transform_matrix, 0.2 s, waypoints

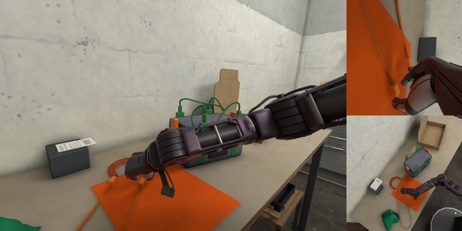R 585 -348 22, 17 -62 -77, 96 27 0, 16, tips 12 19 104, 13 59 105, 5 36 62, -8 33 56, -18 33 50. Base. Camera 352 44 314, 32 -92 -22, -94 -33 1
matrix: -0.209 0.962 0.173 0.585 0.736 0.272 -0.620 -0.348 -0.644 -0.003 -0.765 0.022; gripper: 0.016; thumb: 0.012 0.019 0.104; index: 0.013 0.059 0.105; middle: 0.005 0.036 0.062; ring: -0.008 0.033 0.056; little: -0.018 0.033 0.050
base: 0.000 0.000 0.000

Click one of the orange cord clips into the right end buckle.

matrix: -0.209 0.962 0.174 0.585 0.736 0.273 -0.620 -0.348 -0.644 -0.002 -0.765 0.014; index: 0.012 0.059 0.105; middle: 0.005 0.037 0.062; ring: -0.008 0.034 0.055
